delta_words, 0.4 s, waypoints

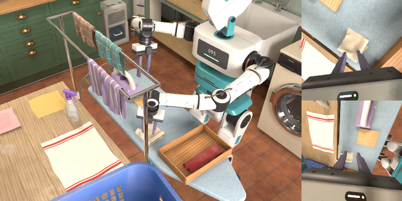R -48 971 1334, -9 97 -23, 79 21 57, 39. L -18 1165 1108, -8 98 16, 98 11 -15, 42. Base. Camera 2102, 0 66 76, 100 1 0

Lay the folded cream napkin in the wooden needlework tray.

R right 0 tipaway 0 L left 15 up 1 away 2 tipaway 6 ccw 24 tipright 2 open 5 B500500500
